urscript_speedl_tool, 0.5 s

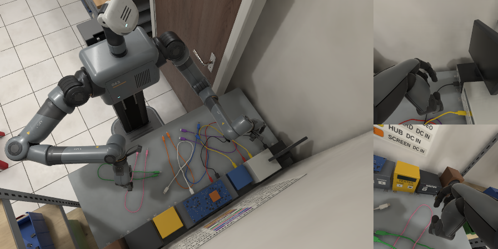R -175 1159 161, 14 99 -5, -2 -5 -100, 9, tips 17 28 108, 26 64 109, 6 44 75, -13 40 67. L 440 1152 390, 25 92 -30, -63 -9 -77, 13, tips 17 -26 108, 26 -67 109, 6 -44 74, -13 -40 67. Base. Camera 1342, 7 93 36, 100 -7 0

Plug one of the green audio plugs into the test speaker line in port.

speedl(in_tool([0.089, -0.075, 0.114, 0.21, 0.18, -0.12]), a=5) # right
rq_move(231) # right
set_thumb([0.000, 0.000, 0.000]) # right
set_index([0.000, 0.000, 0.000]) # right
set_middle([0.000, 0.000, 0.000]) # right
set_ring([0.000, 0.000, 0.000]) # right
speedl(in_tool([-0.001, 0.001, -0.002, 0.00, 0.00, -0.01]), a=5) # left
rq_move(221) # left
set_thumb([0.000, 0.000, 0.000]) # left
set_index([0.000, 0.000, 0.000]) # left
set_middle([0.000, 0.000, 0.000]) # left
set_ring([0.000, 0.000, 0.000]) # left
set_base([0.000, 0.000, 0.000])
